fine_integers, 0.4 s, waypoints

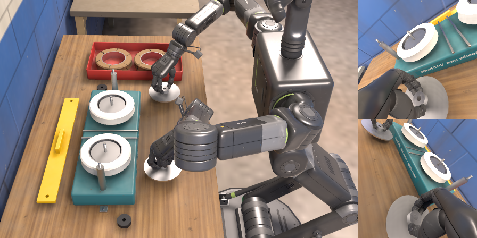R 387 -258 864, 0 0 -100, 78 63 0, 23, tips 16 27 124, 24 65 125, 6 65 125, -10 40 59, -21 40 53. L 391 123 860, 0 0 -100, -94 -35 0, 23, tips 15 -27 124, 24 -65 125, 7 -65 125, -10 -40 61, -21 -40 55. Base. Camera 396 987 1851, -4 -73 -68, -100 2 4
38732,-25757,86422,13515,28343,-3,2323,1573,2650,12418,2368,6478,12535,568,6468,12516,-976,4030,5885,-2109,3953,5347,39143,12307,85958,-25830,17849,30,2322,1499,-2666,12426,2379,-6459,12545,654,-6517,12472,-953,-3999,6053,-2068,-3953,5489,0,0,0

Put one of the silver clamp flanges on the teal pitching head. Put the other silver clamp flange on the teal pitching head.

44373,-21363,93802,15117,27543,8,766,1773,5350,11418,2168,5078,12035,568,5168,11916,-980,4134,5656,-2140,4135,5112,43192,12095,94476,-25828,17851,29,779,1799,-5487,11417,2177,-5060,12043,532,-5219,11973,-957,-4007,5841,-2092,-4055,5218,-11,-3,1
